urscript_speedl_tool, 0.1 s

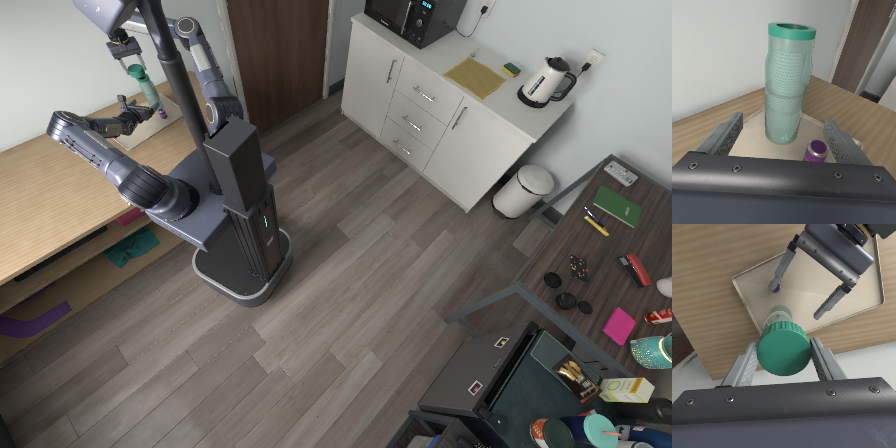R -795 950 1246, 0 100 -1, -82 0 -57, 60. L -800 1095 1199, 5 28 96, 100 0 -5, 96. Base. Camera 1186, 9 88 48, 100 -10 0

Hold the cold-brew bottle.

speedl(in_tool([-0.046, -0.047, -0.005, -0.05, 0.03, -0.28]), a=5) # right
rq_move(139) # right
speedl(in_tool([-0.007, -0.001, 0.005, 0.00, 0.00, 0.00]), a=5) # left
rq_move(32) # left
set_base([0.000, 0.000, 0.00])
